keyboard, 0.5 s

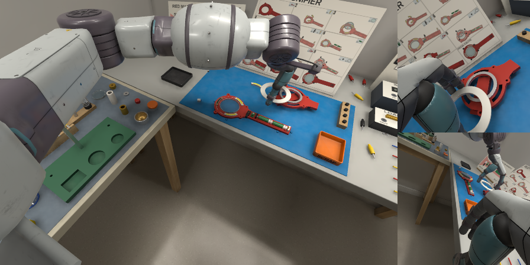R 519 432 106, -17 98 9, -62 -18 76, 38, tips 21 29 153, 30 87 155, 6 87 154. L 279 439 513, 0 100 0, -59 0 -81, 103, tips 22 1 154, 30 -122 155, 5 -121 154. Base. Camera 500, 0 80 60, 100 0 0

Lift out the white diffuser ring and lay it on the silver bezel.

L> d60 f14 w9 x15
